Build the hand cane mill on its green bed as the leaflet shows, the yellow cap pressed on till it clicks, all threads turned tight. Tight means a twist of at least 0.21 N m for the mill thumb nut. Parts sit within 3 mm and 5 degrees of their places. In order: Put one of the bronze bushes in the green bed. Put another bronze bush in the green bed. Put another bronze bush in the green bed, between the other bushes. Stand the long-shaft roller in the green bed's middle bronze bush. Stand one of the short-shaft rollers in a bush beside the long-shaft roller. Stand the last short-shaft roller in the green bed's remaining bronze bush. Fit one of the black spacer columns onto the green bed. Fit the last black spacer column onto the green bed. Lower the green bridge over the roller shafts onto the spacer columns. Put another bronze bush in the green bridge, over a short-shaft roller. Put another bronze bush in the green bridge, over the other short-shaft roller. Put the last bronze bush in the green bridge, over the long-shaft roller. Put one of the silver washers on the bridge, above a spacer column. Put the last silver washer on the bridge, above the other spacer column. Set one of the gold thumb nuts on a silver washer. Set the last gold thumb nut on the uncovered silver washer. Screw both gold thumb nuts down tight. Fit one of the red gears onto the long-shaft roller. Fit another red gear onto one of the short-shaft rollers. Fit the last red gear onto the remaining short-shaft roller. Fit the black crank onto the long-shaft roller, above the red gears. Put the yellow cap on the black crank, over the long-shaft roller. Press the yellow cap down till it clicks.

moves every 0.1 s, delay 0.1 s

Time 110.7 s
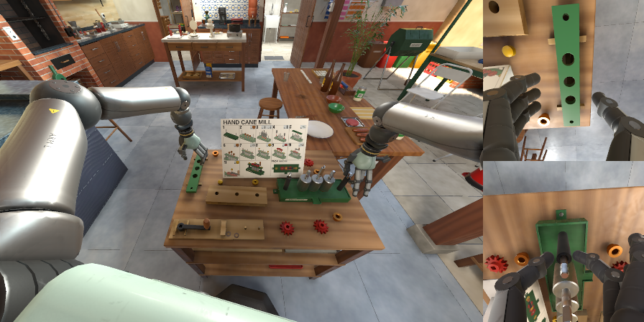C546 R619633358497600497501497400026t500477645i523594636m500521646r477597634e612538288 L443642391500600499400500507071t500548645i523460647m500460647r477460647e416541326

R493462476502500499500i500508493r500505496 L499509505t500497500i500503500m500503500r500503500
R489474463503500498500i500505496m500501500r500502498 L500502500501499500500t500501500i500501500m500501500r500501500
R486483455503500498500i500503498r500503497 L500498498501500500500t500499500
R484487453 Li500501500m500501500r500501500
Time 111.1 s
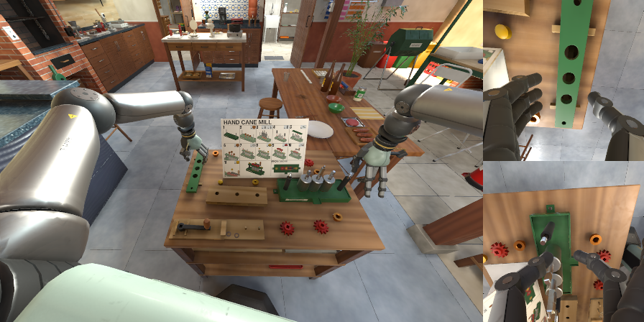C546 R616621347499600500501500400028t500476645i523602630m500522647r477600631e622530278 L443644393500600500400500501065t500545645i523462647m500462647r477462647e418543328

R483489452r500503497 Lt500482498i500509499m500509499r500509499
R483489451r500504496e519494467 L500500500t500500499i500500499m500500499r500500499
R483489451e514488468 Lt500499500i500498500m500498500r500498500
R483489449e512490468
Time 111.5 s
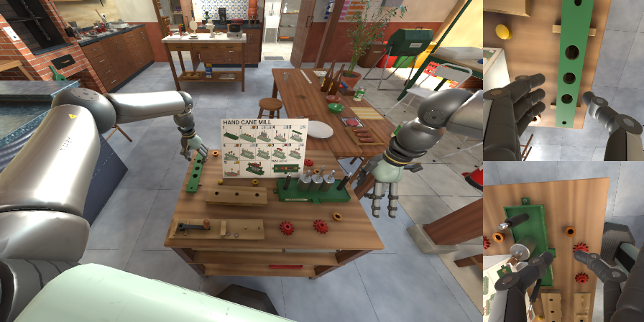C546 R608616324500600501501501400028t500476645i523603629m500522647r477600632e635526257 L443645393500600500400500501057t500539645i523464646m500464646r477464646e418544328

R483489449e512496469
R484490450e511501471
R486491459e508499476
R489493468e503495483
